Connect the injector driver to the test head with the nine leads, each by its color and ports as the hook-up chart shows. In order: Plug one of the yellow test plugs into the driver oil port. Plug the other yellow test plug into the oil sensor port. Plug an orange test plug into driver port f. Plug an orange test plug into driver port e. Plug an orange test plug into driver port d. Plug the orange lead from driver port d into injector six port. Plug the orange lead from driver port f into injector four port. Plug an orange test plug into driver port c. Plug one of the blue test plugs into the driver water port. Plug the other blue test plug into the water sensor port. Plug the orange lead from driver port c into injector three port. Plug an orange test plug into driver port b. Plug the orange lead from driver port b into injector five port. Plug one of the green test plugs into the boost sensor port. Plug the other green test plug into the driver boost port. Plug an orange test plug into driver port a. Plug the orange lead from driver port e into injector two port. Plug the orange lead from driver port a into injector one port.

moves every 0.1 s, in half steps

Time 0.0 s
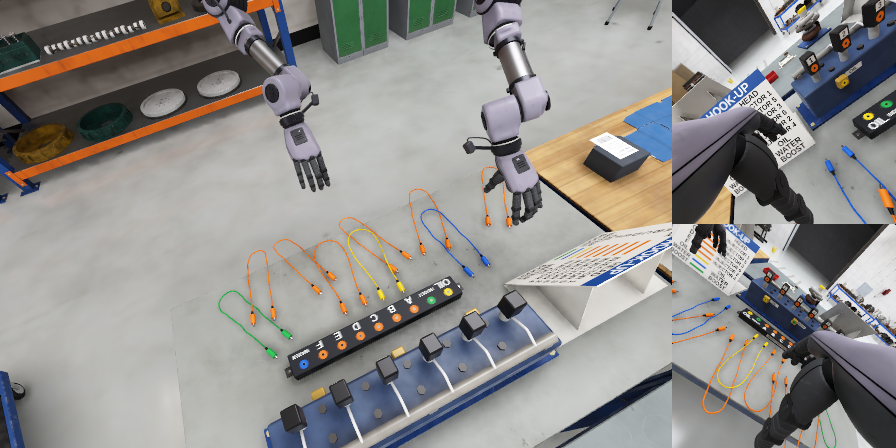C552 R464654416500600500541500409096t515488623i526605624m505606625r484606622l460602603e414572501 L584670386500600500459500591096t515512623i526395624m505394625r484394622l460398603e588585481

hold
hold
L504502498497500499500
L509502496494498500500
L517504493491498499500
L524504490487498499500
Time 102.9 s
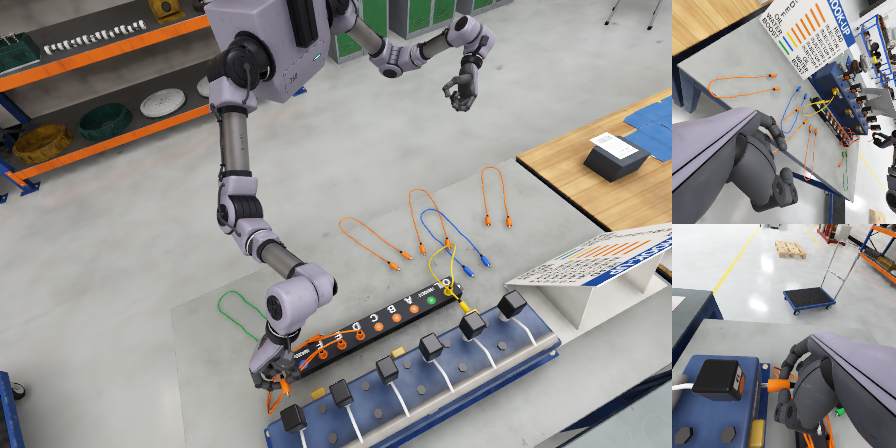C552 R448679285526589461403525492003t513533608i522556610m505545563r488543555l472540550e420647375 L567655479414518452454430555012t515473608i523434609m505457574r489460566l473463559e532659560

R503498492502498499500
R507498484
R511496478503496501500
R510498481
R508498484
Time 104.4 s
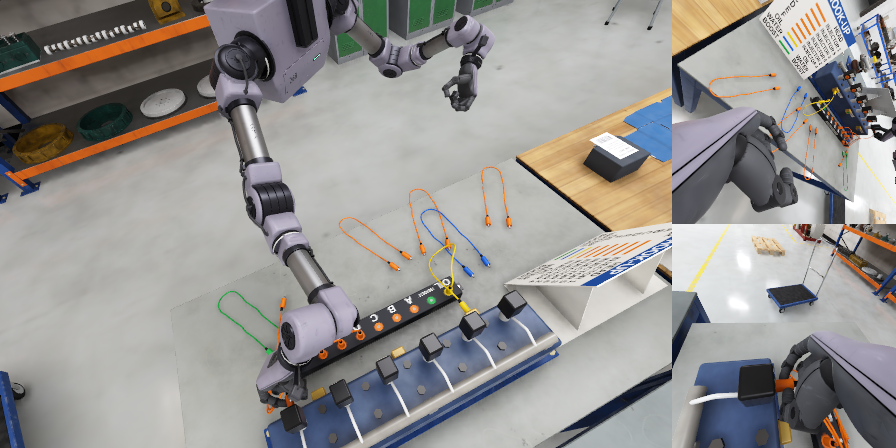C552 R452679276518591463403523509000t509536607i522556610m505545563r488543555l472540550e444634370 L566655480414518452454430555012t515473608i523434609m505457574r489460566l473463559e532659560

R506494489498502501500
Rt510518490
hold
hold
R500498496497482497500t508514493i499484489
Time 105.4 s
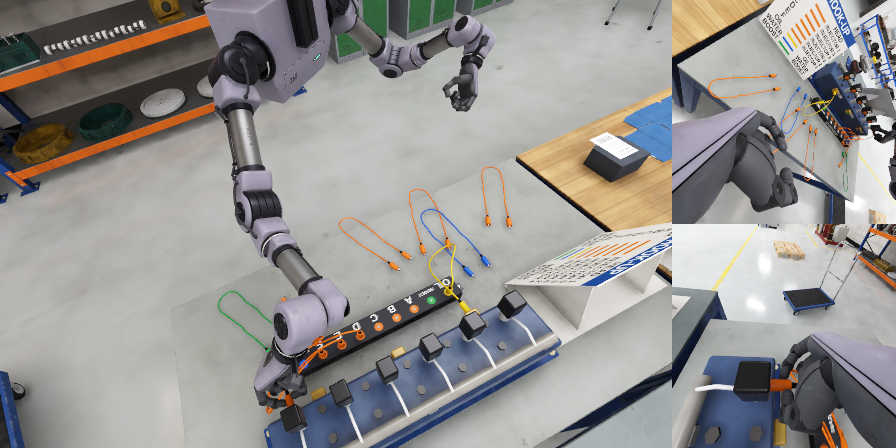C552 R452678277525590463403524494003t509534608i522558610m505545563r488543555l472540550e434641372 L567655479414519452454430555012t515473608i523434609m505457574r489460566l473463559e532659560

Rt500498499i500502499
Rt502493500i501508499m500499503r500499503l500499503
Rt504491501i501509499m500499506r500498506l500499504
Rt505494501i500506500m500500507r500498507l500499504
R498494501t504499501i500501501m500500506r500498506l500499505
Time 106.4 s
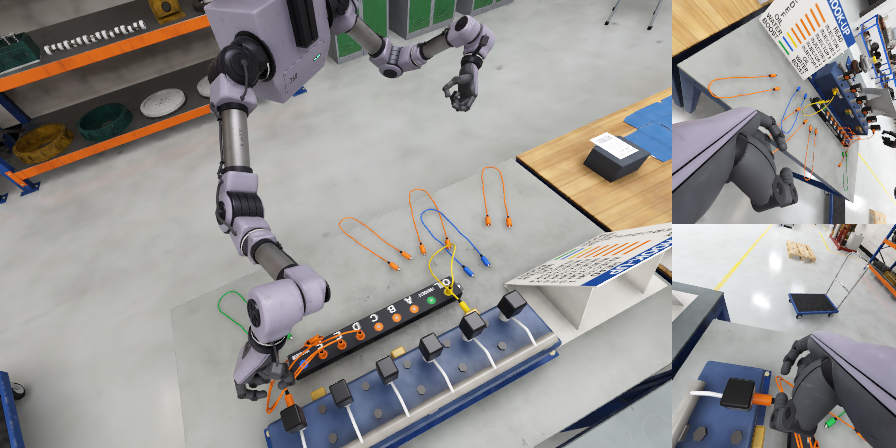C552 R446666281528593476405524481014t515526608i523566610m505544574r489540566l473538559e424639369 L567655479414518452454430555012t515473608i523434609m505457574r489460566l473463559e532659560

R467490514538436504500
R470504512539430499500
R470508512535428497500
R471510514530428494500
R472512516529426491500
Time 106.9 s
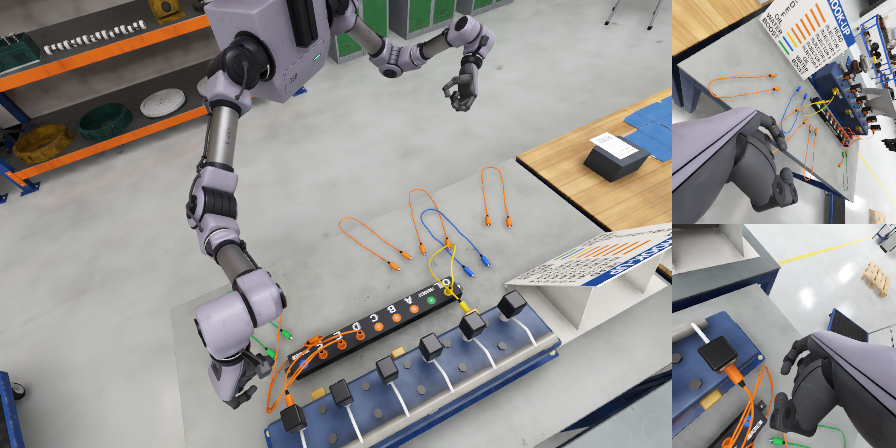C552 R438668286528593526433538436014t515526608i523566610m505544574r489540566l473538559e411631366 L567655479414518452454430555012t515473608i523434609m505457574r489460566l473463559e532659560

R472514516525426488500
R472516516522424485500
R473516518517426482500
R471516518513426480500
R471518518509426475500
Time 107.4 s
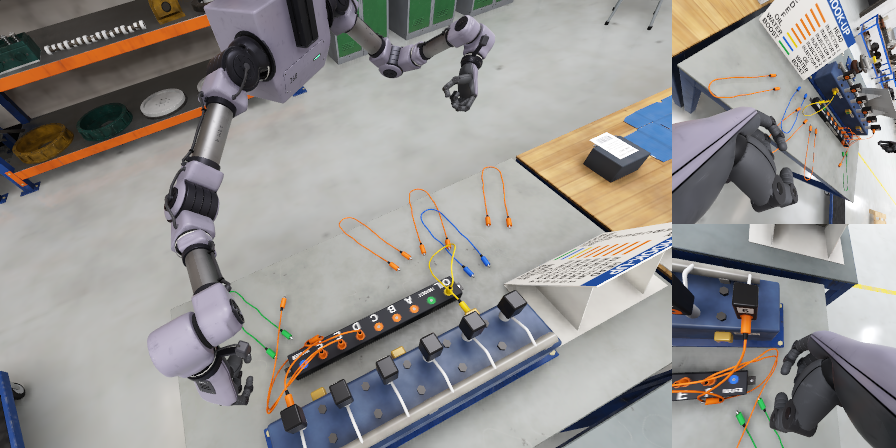C552 R430672292512582556493557418014t515526608i523566610m505544574r489540566l473538559e403624365 L567655479414518452454430555012t515473608i523434609m505457574r489460566l473463559e532659560

R471520520504426472500
R471520520500426472500
R470522521494428470500
R473528519489430468500
R473534518483432468500
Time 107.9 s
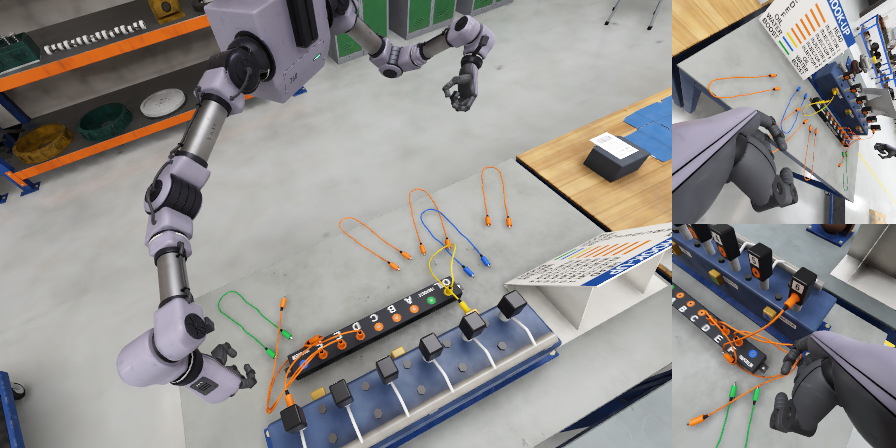C552 R422678298496584555560546434014t515526608i523566610m505544574r489540566l473538559e394619366 L567655479414518452454430555012t515473608i523434609m505457574r489460566l473463559e532659560

R476546514474434467500
R481562512464440469500
R490586502455458479500
R499606492447476487500
R511600489451496492500
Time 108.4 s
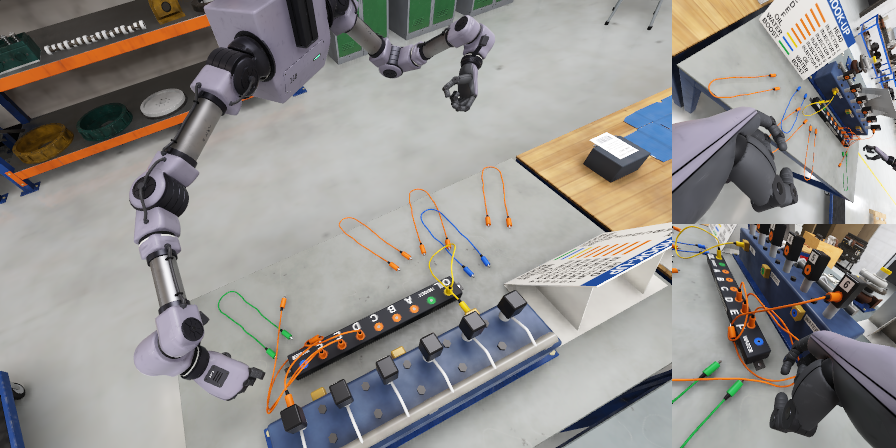C552 R419700297498598518588511455014t516526608i523566610m505544574r489540566l473538559e385619370 L567655479414519452454430555012t515473608i523434609m505457574r489460566l473463559e532659560

R518584491458506493500
R517558493469508493500
R512536497478508494500
R506520500486506497500
R503512501493502499500
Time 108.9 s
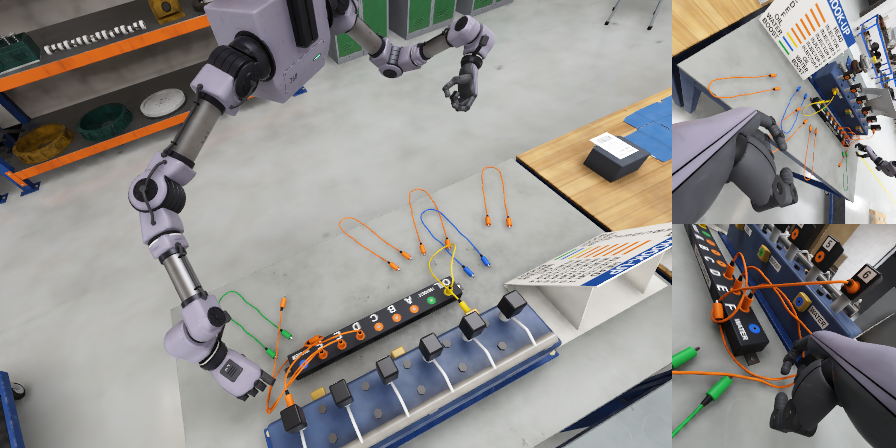C552 R422711295502600497586496449014t516526608i523566610m505544574r489540566l473538559e380623374 L567655479414519452454430555012t515473608i523434609m505457574r489460566l473463559e532659560

hold
hold
hold
R510510492494500500500t500502500i500498500
R519520484490498502500t500501500
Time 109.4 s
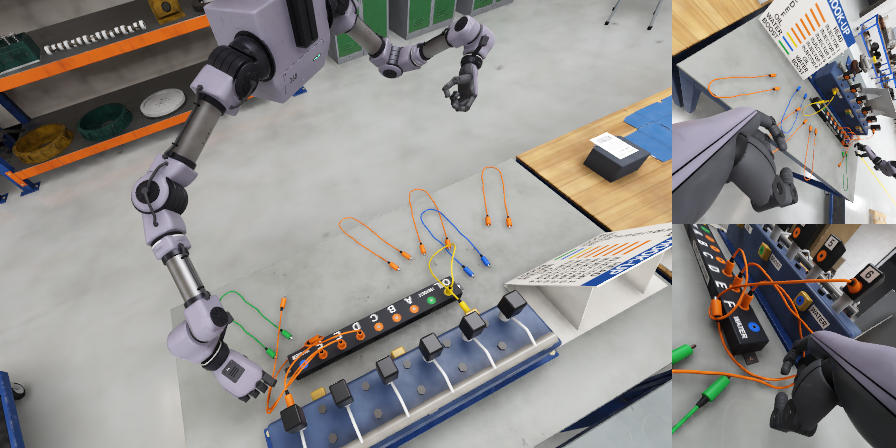C552 R423713294502600494586495449013t516527608i523565610m505544574r489540566l473538559e380625375 L567655479414518452454430555012t515473608i523434609m505457574r489460566l473463559e532659560

R525528481488496503500t500503499i500496498m500500499r500500499
R522526480489496505500t500501500i500498500m500500501r500500501
R512524482493496503500t500499500i500499500
R506522489t500502499i500498499m500500499r500500499
R504520494t500501500i500499500m500499500r500500499
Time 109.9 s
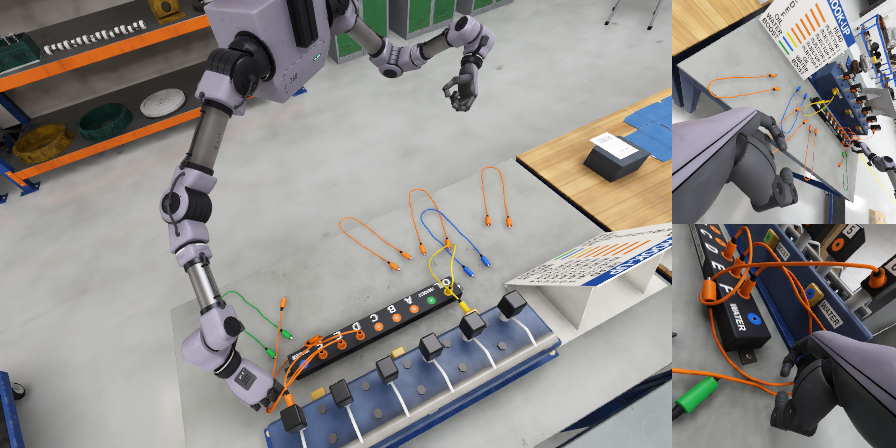C552 R427719289501599488587493452009t516529608i522562609m505544574r489540566l473538559e389636376 L567655479414518452454430555012t515473608i523434609m505457574r489460566l473463559e532659560

R503514497t500501500i500499500m500499500r500500499
R500508500t500503499i500497499m500500499l500500499
Rt500501500i500501500m500501500r500500501l500500501
hold
Rt500500501i500500501m500500501l500500501
Rt500504501i500496501
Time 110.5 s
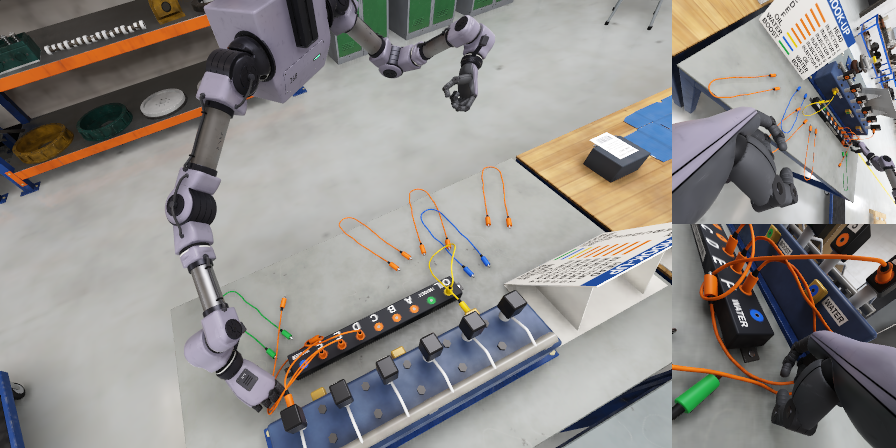C552 R428721289501599488587493452008t516530608i522562609m505544574r489540566l473538560e392638376 L567655479414518452454430555012t515473608i523434609m505457574r489460566l473463559e532659560

hold
Rt500505500i500495500
Ri500495500
Rt500503500i500495500
Rt500503500i500495500
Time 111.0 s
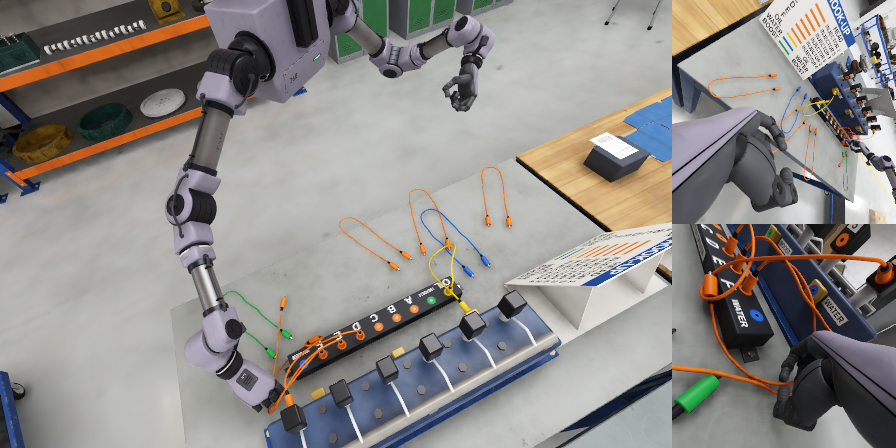C552 R428721289501599488587493452000t516536608i522554610m505544574r489540566l473538560e392638376 L567655479414518452454430555012t515473608i523434609m505457574r489460566l473463559e532659560

Rt500503500i500495499
Rt500504500i500495499
Rt500504500i500495499
Rt500505499
Rt500502498i500498498
Rt501506497i500495496m500500499r500500499l500500499
Rt501507496i500493495m500500497r500500497l500500498
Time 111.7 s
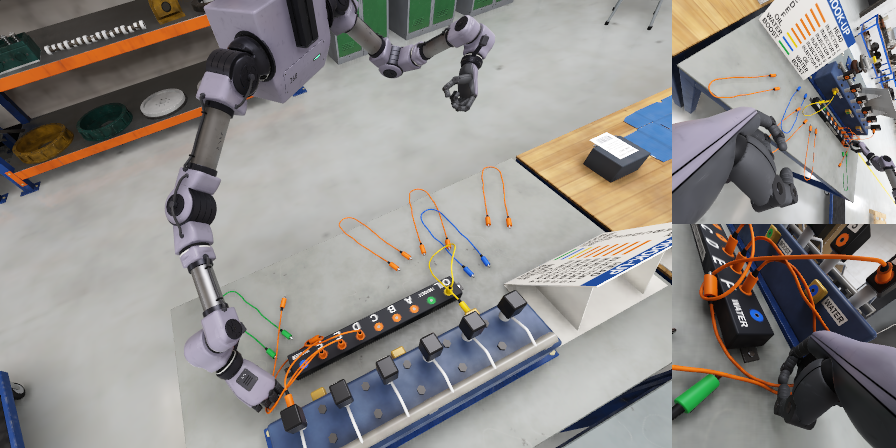C552 R428721289501599488587493452000t516538609i521551610m505544574r489540566l473538559e392638376 L567655479414518452454430555012t515473608i523434609m505457574r489460566l473463559e532659560

Rt500504497i500497497m500500498r500500498
Rt500497499i501505499m500500501r500500501l500499500
Rt500493499i501511499l500500501
Rt500492500i501511500
hold
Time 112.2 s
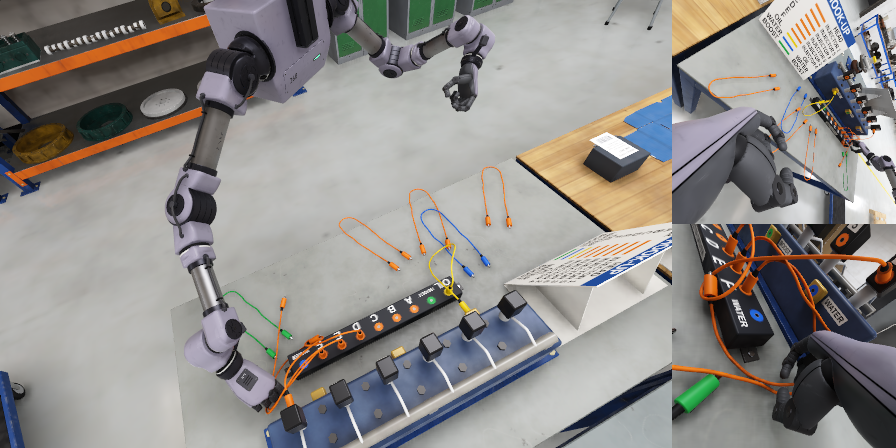C552 R428721289501599488587493452006t516532608i522561609m505544574r489540566l473538559e392638376 L567655479414518452454430555012t515473608i523434609m505457574r489460566l473463559e532659560

Rt500498500
hold
R501500497498500501500
R500496496492496501500
R502492495484490502500
R501490493477486503500
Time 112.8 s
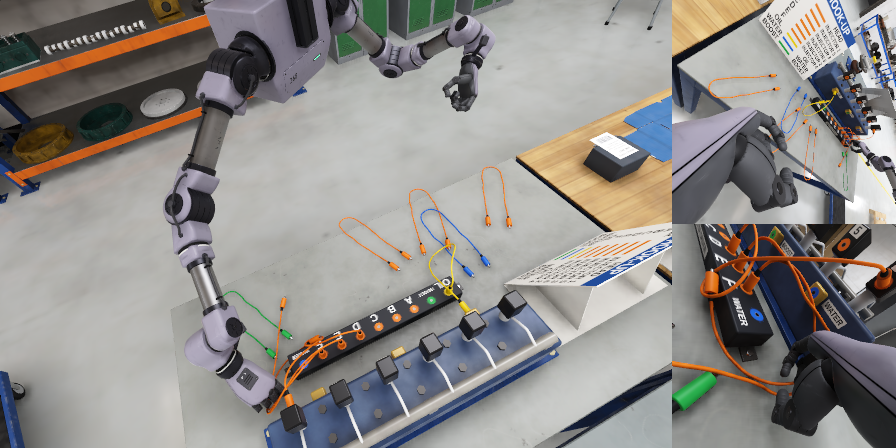C552 R428720288500598482589491455008t516531608i522563609m505544574r489540566l473538559e390637376 L567655479414518452454430555012t515473608i523434609m505457574r489460566l473463559e532659560

R503490490474484504500
R503492490471482503500
R503494490471482503500
R501498491476484503500
R501502491482488503500
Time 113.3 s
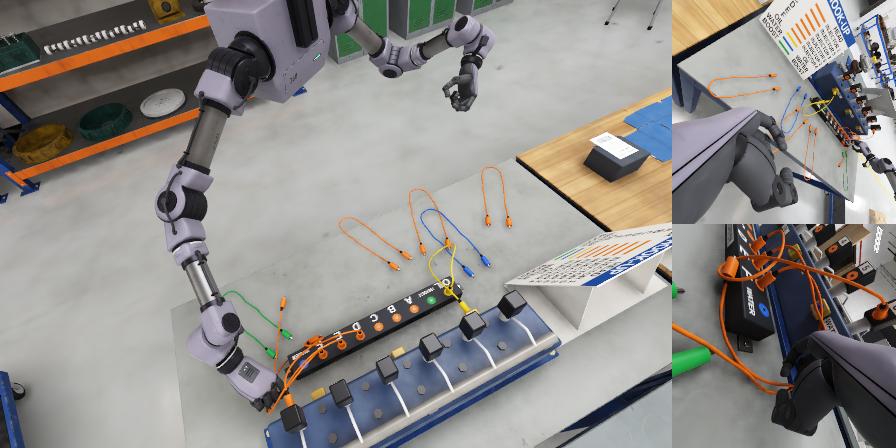C552 R428718285502591458595485473008t516531608i522563609m505544574r489540566l473538559e386636377 L567655479414518452454430555012t515473608i523434609m505457574r489460566l473463559e532659560

R502506495489492500500
R502508499
R500506500
hold
R500502500
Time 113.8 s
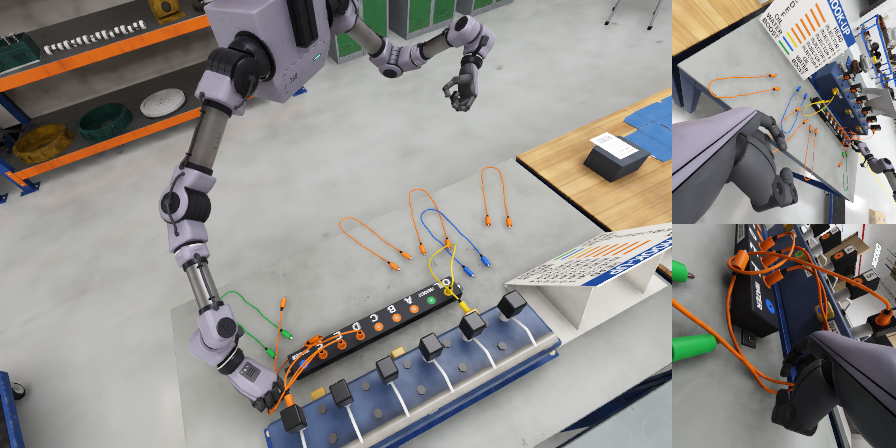C552 R429719284504589454596484477008t516531608i522563609m505544574r489540566l473538559e388637377 L567655479414518452454430555012t515473608i523434609m505457574r489460566l473463559e532659560

hold
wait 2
R500502500t500501500i500499500
R501504497t500503500
Rt500506500i500495500
Rt500504500
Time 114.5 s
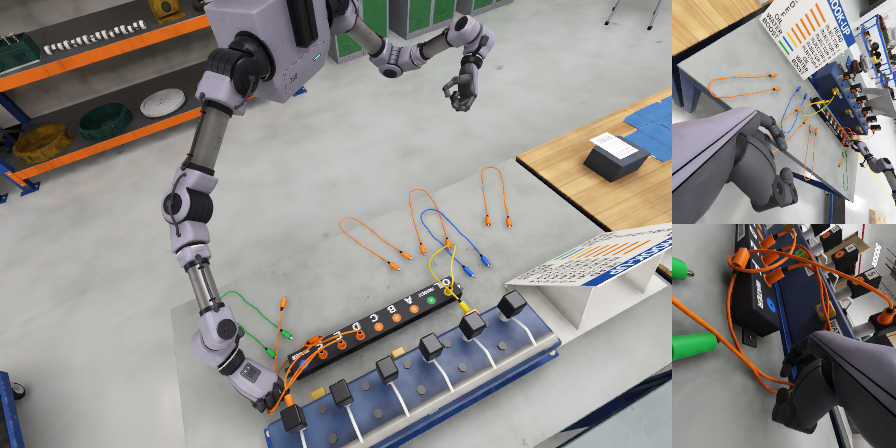C552 R429720284504589454596484477004t516533608i522561609m505544574r489540566l473538559e389638377 L567655479414518452454430555012t515473608i523434609m505457574r489460566l473463559e532659560

R498500501t500503500i500495500
Rt500502500i500495500
Ri500495500
Rt500503500i500495500
Rt500503500i500495500
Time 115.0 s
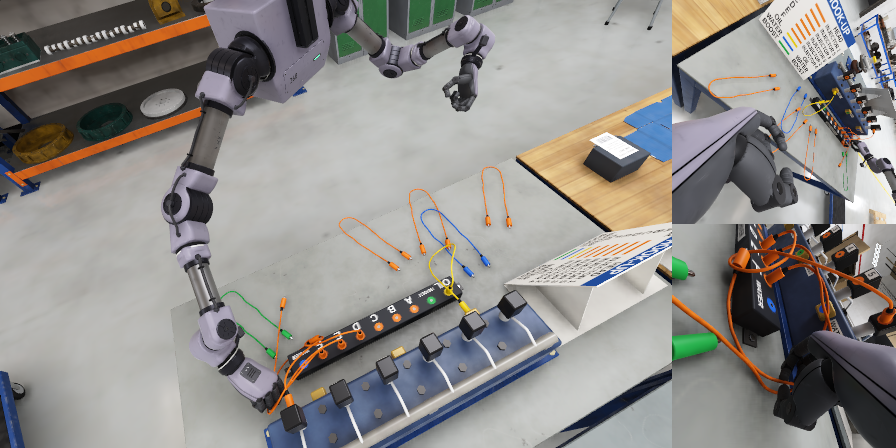C552 R429720284504589454596484477000t516537608i521553610m505544574r489540566l473538559e389638377 L567655479414518452454430555012t515473608i523434609m505457574r489460566l473463559e532659560

Rt500504500i500495499
Rt500504500i500495499
Rt500501499i500498499
Rt500504498i499495497m500500499r500500499
Rt501508496i500492495m500500497r500500497l500500497
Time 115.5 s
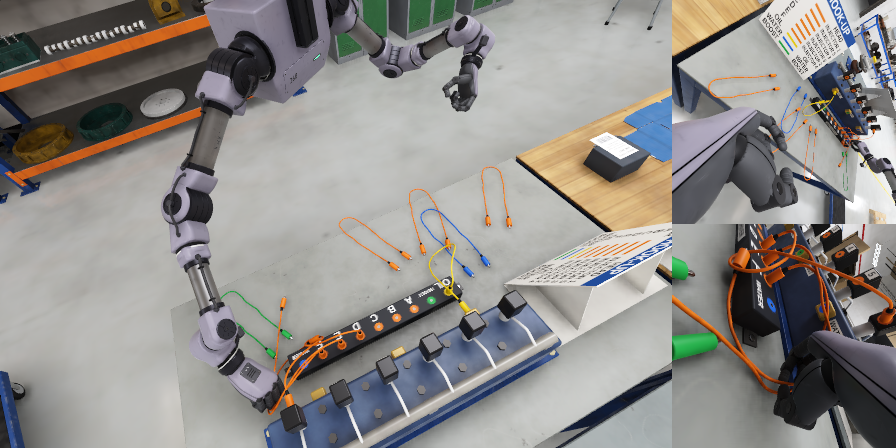C552 R429720284504589454596484477000t516538609i521551610m505544574r489540565l473538559e389638377 L567655479414518452454430555012t515473608i523434609m505457574r489460566l473463559e532659560

Rt501509495i499491494
Rm500500497r500500497
Rm500500497r500500497l500500498
R497498499m500500497l500500498
R488490496501500502500m500500497r500500497l500500498
R477482492502500504500m500500497r500501497l500501498
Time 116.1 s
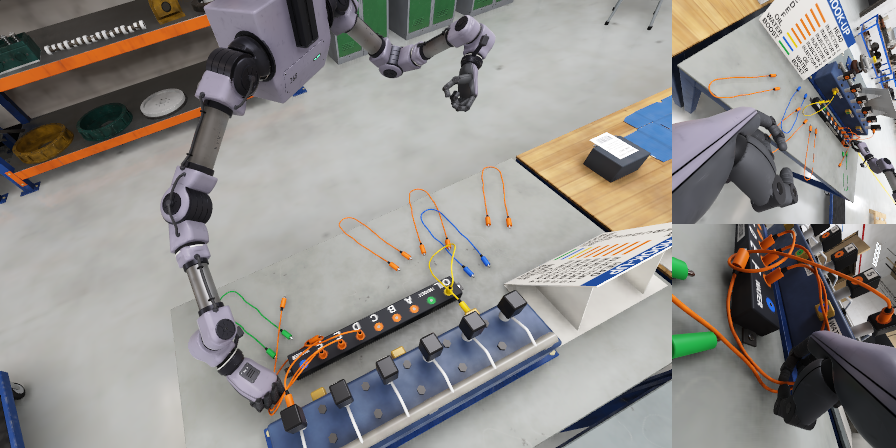C552 R428719284503589454596485477000t516538608i521551609m505544568r489540560l473538555e389637377 L567655479414519452454430555012t515473608i523434609m505457574r489460566l473463559e532659560

R466474490502500506500m500500497l500501498
R459470491504500505500m500500497r500501498l500501498
R457470494506500504500m500500497r500501498l500501498
R457468496509500505500m500501498
R459464495511498506500m500501498r500501499l500501499
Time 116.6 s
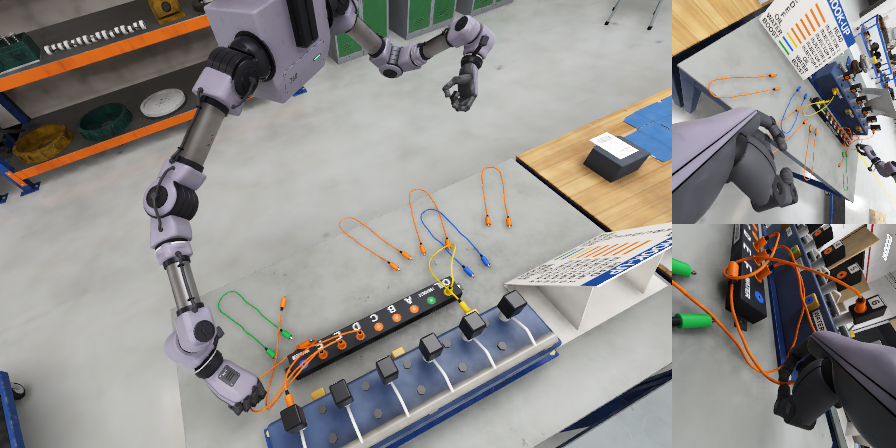C552 R417712282499591458597490476000t516538608i521551609m505544564r488542557l472539552e384628374 L567655479414518452454430555012t515473608i523434609m505457574r489460566l473463559e532659560

R464462495511494506500r500501499l500501499
R468466496512494504500
R473474498513496501500
R481480501511498500500
R488488503508500499500
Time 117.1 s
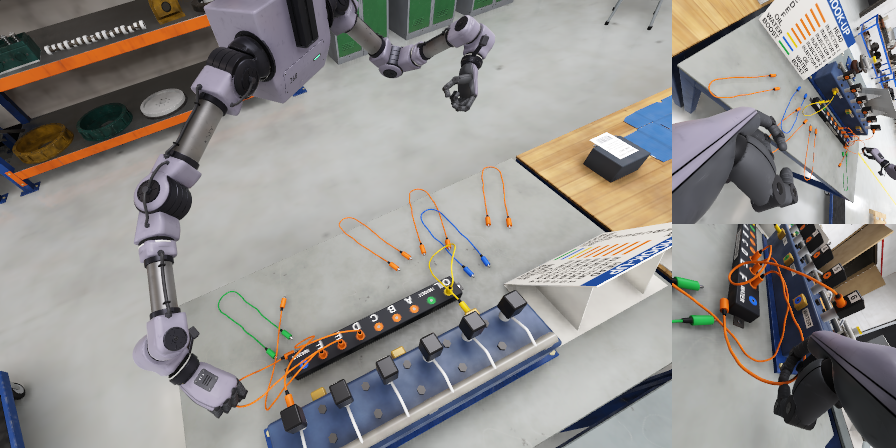C552 R410704281498595468598495479000t516538608i521551609m505545563r488543556l472540551e384622371 L567655479414518452454430555012t515473608i523434609m505457574r489460566l473463559e532659560

R492496501
hold
hold
Rt501508497
hold
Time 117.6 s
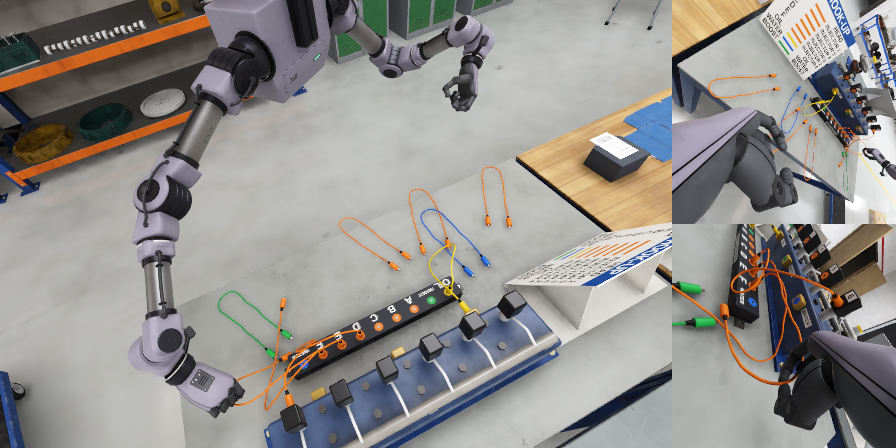C552 R409703281498595469598495479000t516539608i521551609m505545563r488543556l472540551e385622371 L567655479414518452454430555012t515473608i523434609m505457574r489460566l473463559e532659560

hold
hold
hold
hold
hold
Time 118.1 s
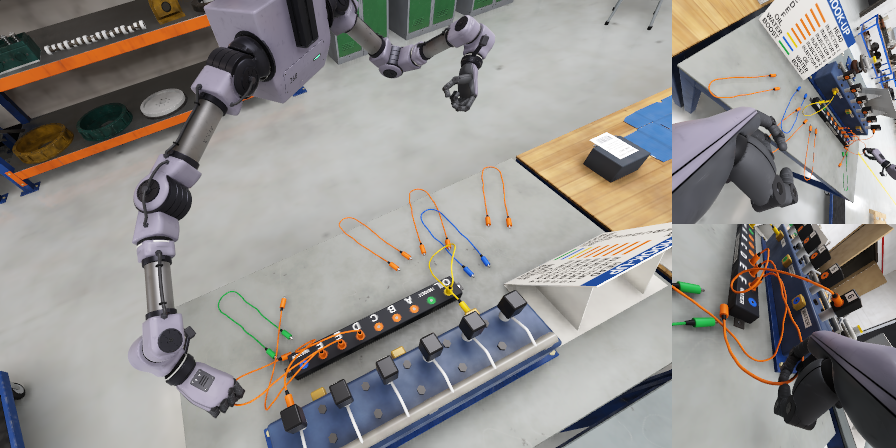C552 R409703281498595469598495479000t516539608i521551609m505545563r488543556l472540551e385622371 L567655479414518452454430555012t515473608i523434609m505457574r489460566l473463559e532659560

hold
hold
R505490502506502493500
R509478505513504488500
R514466507518504482500
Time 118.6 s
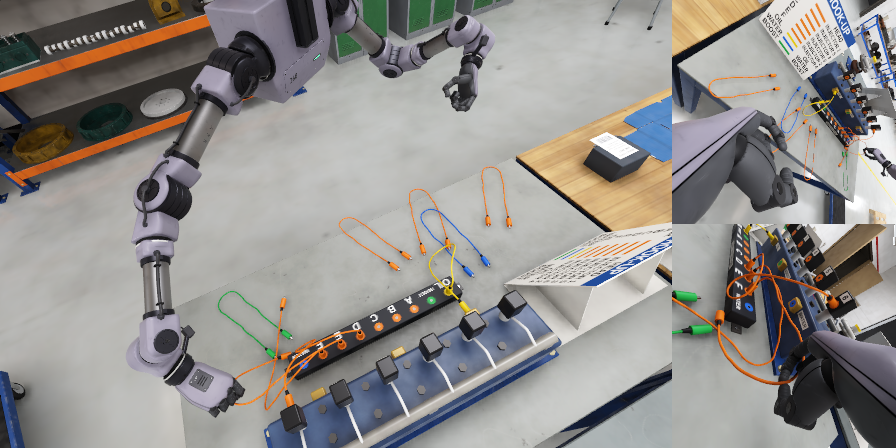C552 R410701282502596473597492477000t516539608i521551609m505545563r488543556l472540551e385621370 L567655479414518452454430555012t515473608i523434609m505457574r489460566l473463559e532659560

R518462512521504478500
R524458516523502476500
R525456518524500475500
R528456521524498475500
R531456524524496475500
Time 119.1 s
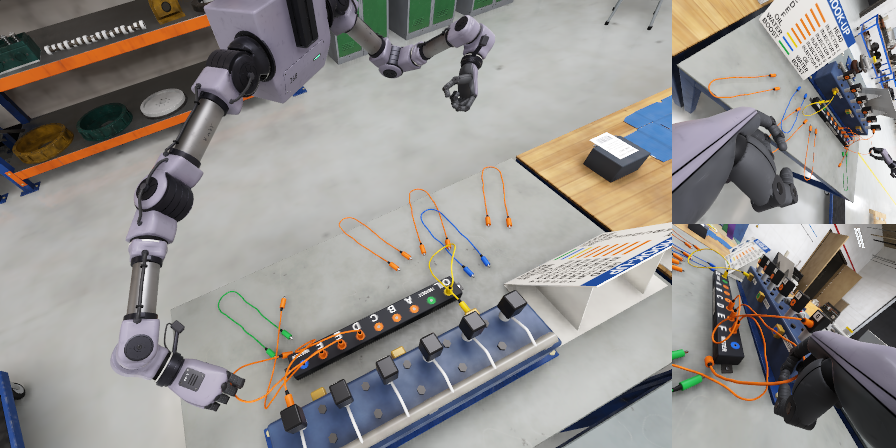C552 R417690287522597494593477473000t516539608i521551609m505545562r488543556l472540551e389619368 L567655479414518452454430555012t515473608i523434609m505457574r489460566l473463559e532659560

R533454528523494476500
R534454531523492476500
R535452533522488474500
R535452533520486475500
R535454538521484477500
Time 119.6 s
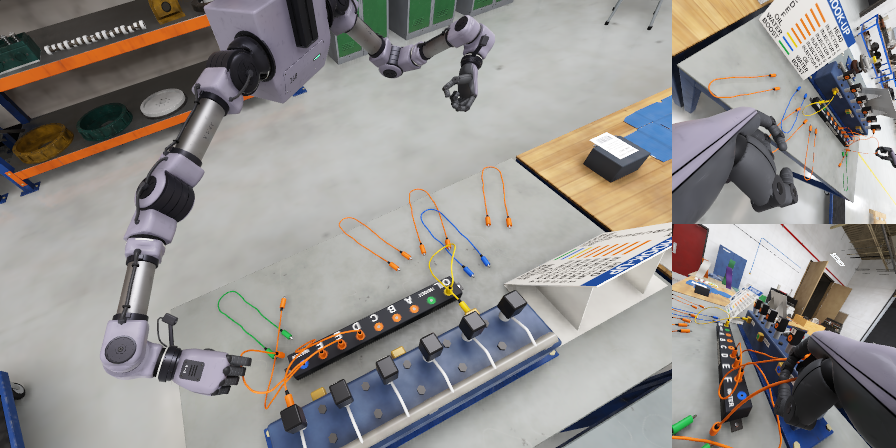C552 R426677296543589515589461474000t516539608i521551609m505545562r488543556l472540551e391617366 L567655479414518452454430555012t515473608i523434609m505457574r489460566l473463559e532659560

R530458542520482481500
R524464549521478483500
R520470555520474485500
R519478557517472489500
R517484558517470493500
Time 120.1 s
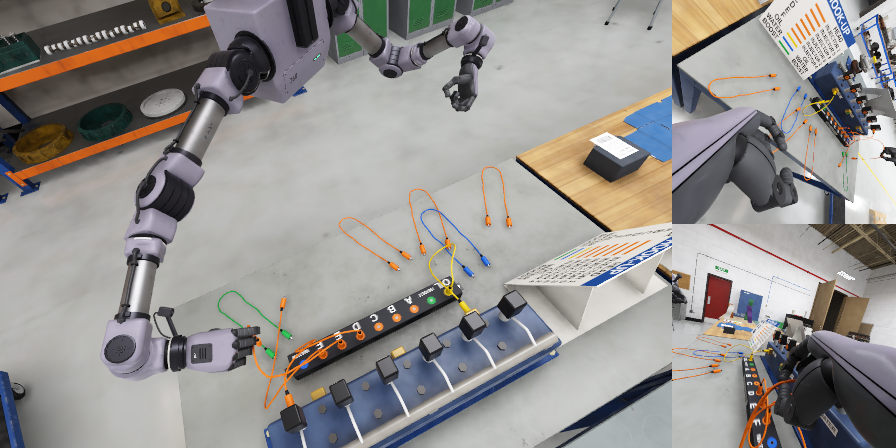C552 R433668310549578540587453485000t516539608i521551609m505545562r488543556l472540551e391617366 L567655479414518452454430555012t515473608i523434609m505457574r489460566l473463559e532659560

R514488557516470496500
R513490559514470498500
R514492561514468498500
R515494563514468498500
R523496566514468498500
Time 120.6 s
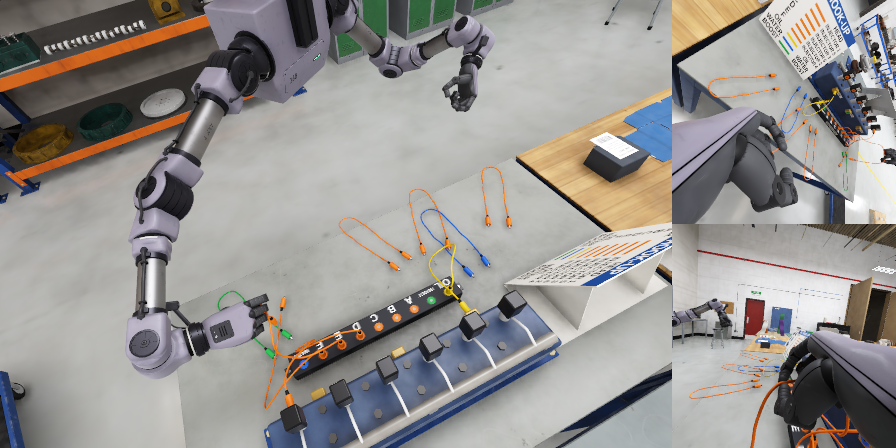C552 R436665326536570562587452504000t516538608i521551609m505545562r488543556l472540551e389618367 L567655479414518452454430555012t515473608i523434609m505457574r489460566l473463559e532659560

R527498571514468498500
R533500577514468497500
R536502583514470497500
R537506586514474498500
R536510585513478501500
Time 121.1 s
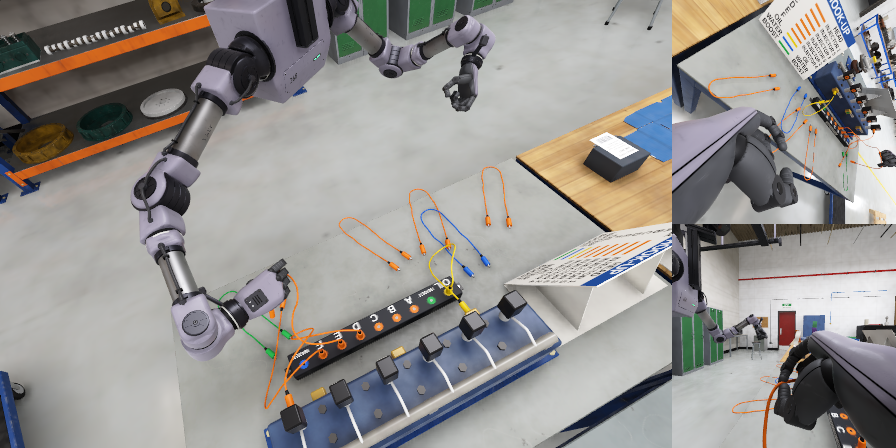C552 R444665348518561577583449521000t516538608i521551609m505545562r488543556l472540551e386619369 L567655479414518452454430555012t515473608i523434609m505457574r489460566l473463559e532659560

R537514586510482503500
R539520581506488504500
R540524568500496506500
R539526553496502506500
R531520535495504504500
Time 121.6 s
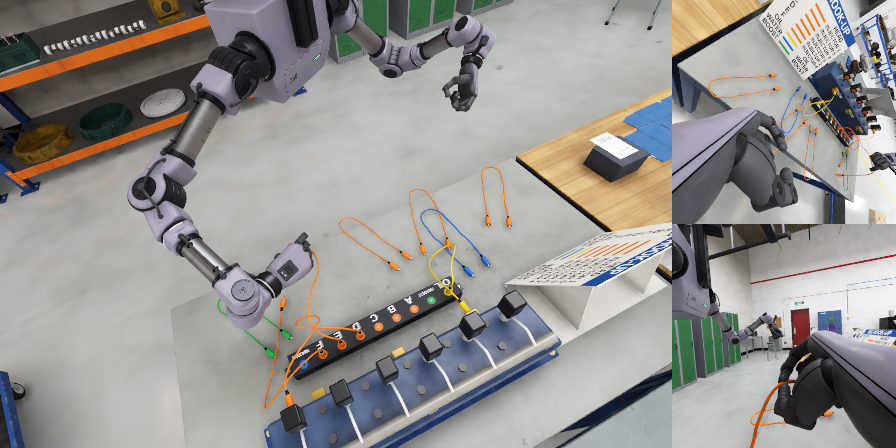C552 R453670368507558581583452528000t516538608i521551609m505545562r488543556l472540551e382620372 L567655479414519452454430555012t515473608i523434609m505457574r489460566l473463559e532659560

R522514521496506502500
R513508510
hold
hold
hold
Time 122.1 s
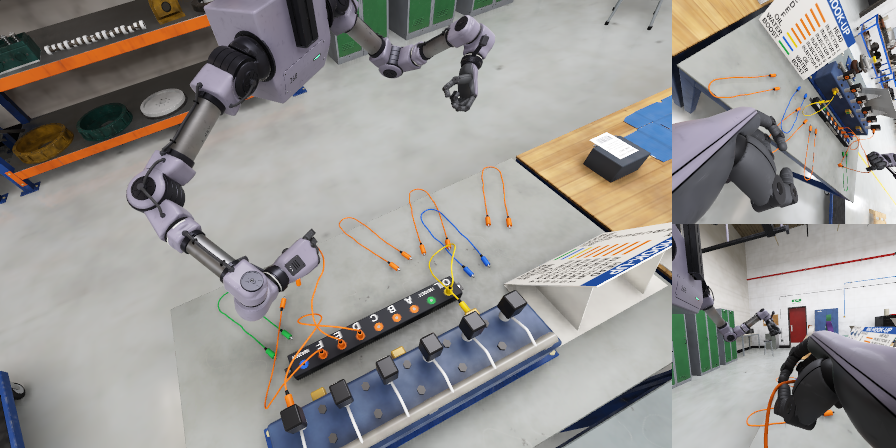C552 R456672371509560580584453526000t516538608i521551609m505545562r488543556l472540551e381620372 L567655479414518452454430555012t515473608i523434609m505457574r489460566l473463559e532659560

hold
hold
hold
hold
hold
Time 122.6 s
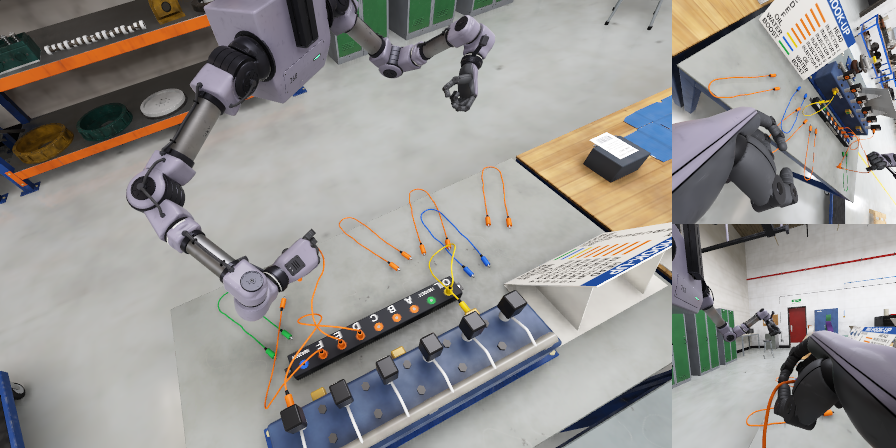C552 R456672371509560580584453526000t516538608i521551609m505545562r488543556l472540551e381620372 L567655479414518452454430555012t515473608i523434609m505457574r489460566l473463559e532659560

hold
hold
hold
hold
hold
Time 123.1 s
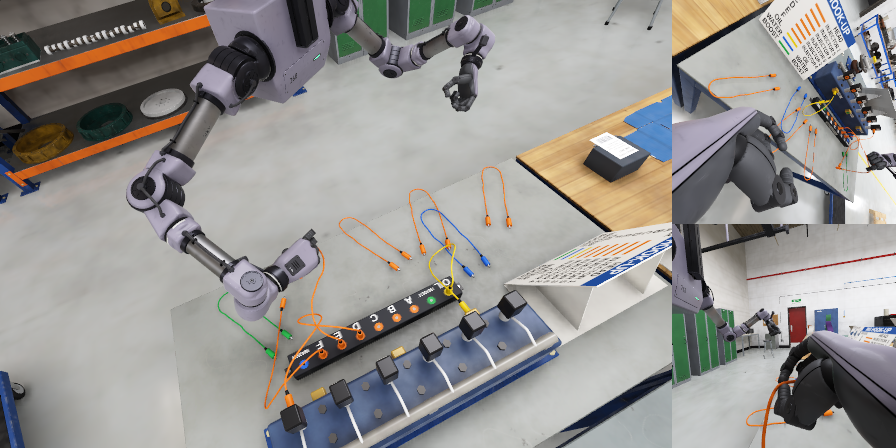C552 R456672371509560580584453526000t516538608i521551609m505545562r488543556l472540551e381620372 L567655479414518452454430555012t515473608i523434609m505457574r489460566l473463559e532659560

hold
hold
hold
hold
hold
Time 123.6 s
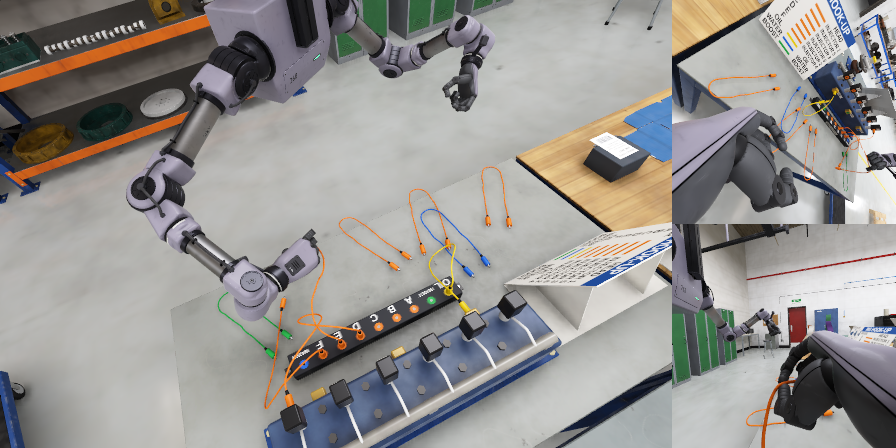C552 R456672371509560580584453526000t516538608i521551609m505545562r488543556l472540551e381620372 L567655479414518452454430555012t515473608i523434609m505457574r489460566l473463559e532659560

hold
hold
hold
hold
hold
